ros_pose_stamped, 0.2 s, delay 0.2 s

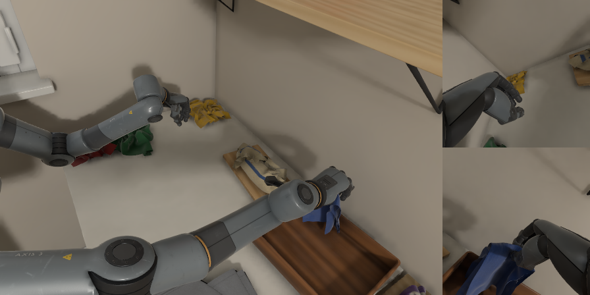R 891 -161 154, 51 12 -85, 83 19 52, 0, tips 17 42 121, 24 57 124, 6 58 124, -13 53 121. L 630 331 124, 11 8 -99, -78 -61 -14, 10, tips 17 -33 124, 25 -60 125, 6 -60 125, -14 -61 121. Camera 405 -538 740, 31 70 -64, 92 -38 3
right_pose: {position: {x: 0.8913, y: -0.1615, z: 0.1535}, orientation: {x: 0.598, y: 0.754, z: 0.213, w: 0.169}}
right_gripper: {position: 0.0000}
right_thumb: {thumb_x: 0.0175, thumb_y: 0.0423, thumb_z: 0.1213}
right_index: {index_x: 0.0244, index_y: 0.0572, index_z: 0.1239}
right_middle: {middle_x: 0.0056, middle_y: 0.0576, middle_z: 0.1238}
right_ring: {ring_x: -0.0131, ring_y: 0.0530, ring_z: 0.1211}
left_pose: {position: {x: 0.6300, y: 0.3305, z: 0.1244}, orientation: {x: -0.897, y: 0.437, z: -0.031, w: 0.062}}
left_gripper: {position: 0.0105}
left_thumb: {thumb_x: 0.0169, thumb_y: -0.0331, thumb_z: 0.1237}
left_index: {index_x: 0.0247, index_y: -0.0600, index_z: 0.1249}
left_middle: {middle_x: 0.0056, middle_y: -0.0602, middle_z: 0.1248}
left_ring: {ring_x: -0.0138, ring_y: -0.0607, ring_z: 0.1208}

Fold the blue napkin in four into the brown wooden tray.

right_pose: {position: {x: 0.8885, y: -0.1618, z: 0.1408}, orientation: {x: 0.601, y: 0.755, z: 0.204, w: 0.163}}
right_thumb: {thumb_x: 0.0187, thumb_y: 0.0547, thumb_z: 0.1162}
right_index: {index_x: 0.0234, index_y: 0.0473, index_z: 0.1199}
right_middle: {middle_x: 0.0056, middle_y: 0.0537, middle_z: 0.1217}
right_ring: {ring_x: -0.0132, ring_y: 0.0533, ring_z: 0.1211}
left_pose: {position: {x: 0.6302, y: 0.3308, z: 0.1241}, orientation: {x: -0.897, y: 0.437, z: -0.031, w: 0.062}}
left_gripper: {position: 0.0110}
left_thumb: {thumb_x: 0.0169, thumb_y: -0.0328, thumb_z: 0.1238}
left_index: {index_x: 0.0246, index_y: -0.0606, index_z: 0.1249}
left_middle: {middle_x: 0.0056, middle_y: -0.0603, middle_z: 0.1250}
left_ring: {ring_x: -0.0140, ring_y: -0.0607, ring_z: 0.1208}
